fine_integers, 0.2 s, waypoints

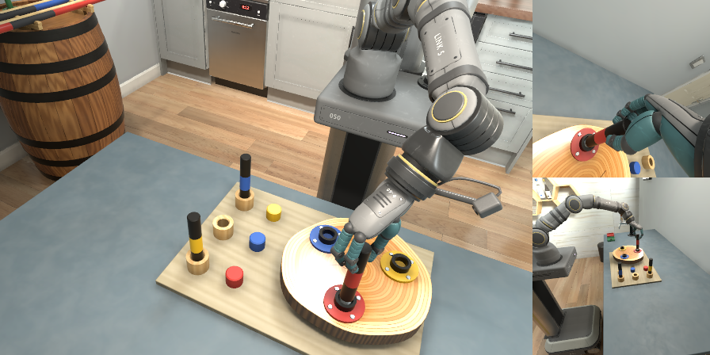R 652 128 174, 0 0 -100, 78 -63 0, 19, tips 14 23 104, 20 54 105, 5 54 105. Base. Camera 1002 128 577, -71 -30 -64, -43 90 6
65241,12802,17437,28349,13507,-22,1873,1365,2277,10427,2036,5389,10486,538,5431,10496,0,0,0

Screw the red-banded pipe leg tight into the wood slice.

65199,12835,17474,23791,20554,-41,2843,1365,1680,10426,2037,5990,10482,537,6027,10493,1,1,0
